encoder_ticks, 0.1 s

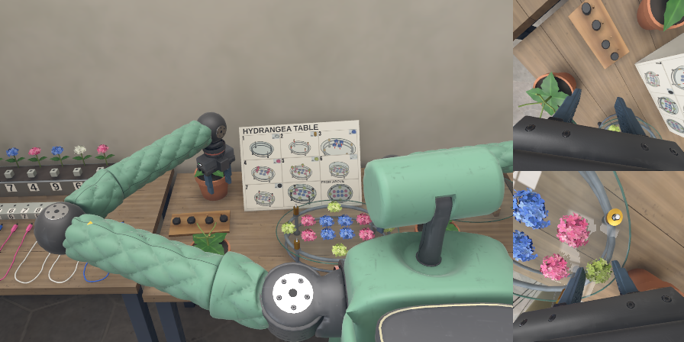R joints 90 39 -97 127 -95 84 -135, 578 -60 105, 0 0 -100, 68 -74 0, 47. L joints 114 73 -110 116 97 -90 84, 658 447 232, 0 0 -100, 68 -73 0, 60. Torso joints 586. Camera -555 257 1168, 80 5 -59, 1 -100 -7
3074,2495,940,3491,969,3004,514,47,3344,2878,800,3366,3153,1027,3009,60,586

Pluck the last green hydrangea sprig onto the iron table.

3074,2495,940,3491,969,3004,514,62,3344,2878,800,3366,3153,1027,3009,60,586
